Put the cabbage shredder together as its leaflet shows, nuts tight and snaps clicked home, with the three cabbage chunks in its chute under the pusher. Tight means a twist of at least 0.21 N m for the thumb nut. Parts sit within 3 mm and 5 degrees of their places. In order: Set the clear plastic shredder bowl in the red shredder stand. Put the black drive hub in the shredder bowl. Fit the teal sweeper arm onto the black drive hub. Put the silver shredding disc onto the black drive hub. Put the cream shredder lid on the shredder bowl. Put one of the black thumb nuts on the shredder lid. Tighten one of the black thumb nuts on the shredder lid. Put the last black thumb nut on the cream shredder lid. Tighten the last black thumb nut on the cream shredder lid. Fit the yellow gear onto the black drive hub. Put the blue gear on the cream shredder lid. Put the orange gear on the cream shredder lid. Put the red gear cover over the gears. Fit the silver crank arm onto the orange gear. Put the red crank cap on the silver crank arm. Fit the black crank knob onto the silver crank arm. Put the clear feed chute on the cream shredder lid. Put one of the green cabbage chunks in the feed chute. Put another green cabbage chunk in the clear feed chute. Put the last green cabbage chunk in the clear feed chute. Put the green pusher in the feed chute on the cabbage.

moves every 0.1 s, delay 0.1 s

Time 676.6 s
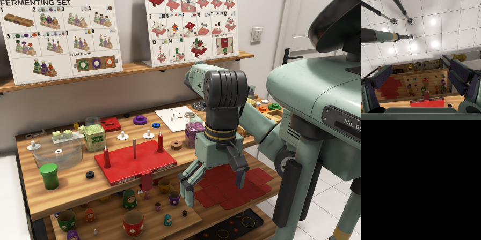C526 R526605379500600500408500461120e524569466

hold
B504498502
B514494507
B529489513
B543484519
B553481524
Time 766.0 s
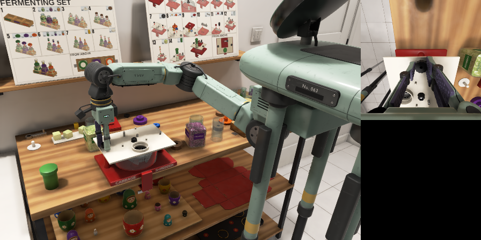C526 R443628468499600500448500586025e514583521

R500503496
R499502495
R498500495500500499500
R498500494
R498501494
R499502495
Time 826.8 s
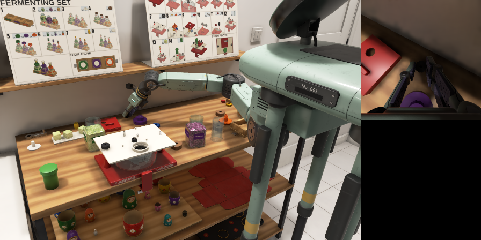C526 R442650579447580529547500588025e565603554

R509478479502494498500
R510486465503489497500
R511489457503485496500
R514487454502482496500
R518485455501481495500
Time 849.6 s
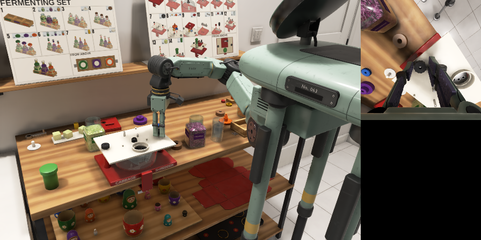C526 R489628496500600500492500400036e559585550

R500500500500466500500
R500500500500486500500
R500500500
hold
hold
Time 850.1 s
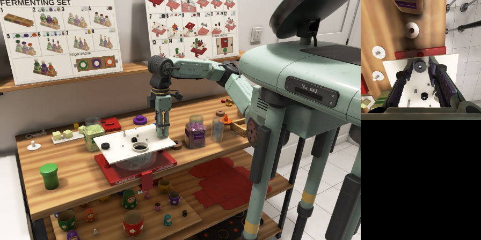C526 R489628496500600500542500409036e558589550

hold
R500499500
hold
R500499501
hold
hold
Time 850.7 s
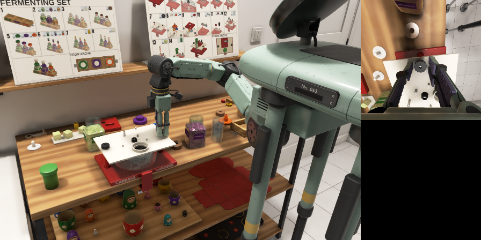C526 R489627496500600500541500409036e558589550

hold
R500500499500522500464
R500500500500545500500
R500500500500556500500
R501500500500556500500
R501500499500557500500e511473493
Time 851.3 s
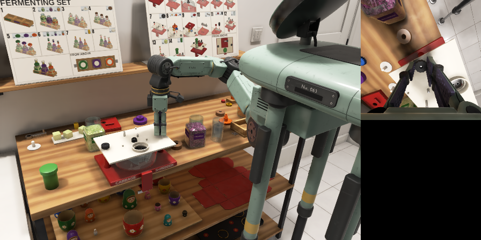C526 R489627496500600501483500401026e561581548

R501500499500558500500e506485496
R500500499499558500500e502495498
R500500499499557500500e500502501
R500500499500557500500e501497499
R500500499500557500500e500500500
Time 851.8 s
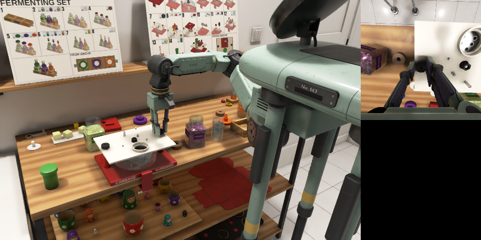C526 R489628496500600500411500454025e563576547

R500500499500556501500e500503501
R500500499500557501500e501500500
R500500499500558501500e501499500
R500500500500557501500e502497499
R500500500500558501500e500502501
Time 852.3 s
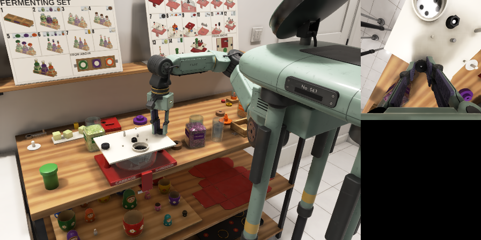C526 R489628496500600500420500560025e563576547

R500500500500558500500e500501500
R500500500500557500500e500502501
R501500500500557500500e502497499
R501500500501557500500e501499500
R501500500501555500500e500500500
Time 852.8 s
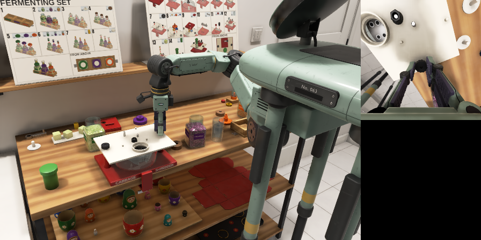C526 R489628496500600500499500600025e563576547

R501500500500542500500e498505502
R501500500500528500500
R501500500500521500500e501497499
R501500500500519500500
R501500500500519500500e500502500
